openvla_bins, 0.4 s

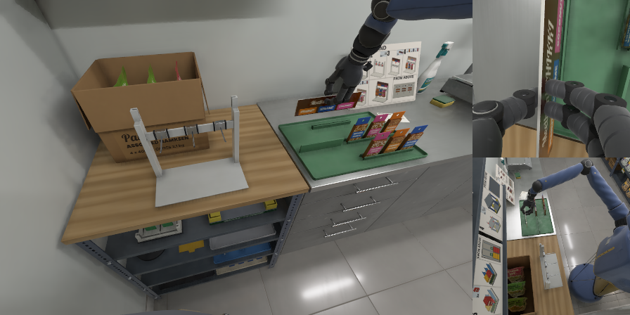R 384 -235 800, -6 48 87, 23 86 -46, 0, tips 0 -19 178, 15 1 172, -15 1 172. Base. Camera 553, 0 -72 -70

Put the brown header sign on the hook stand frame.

65 124 86 128 128 128 0 128 128 128 128 128 128 128 128 128 128 128 128
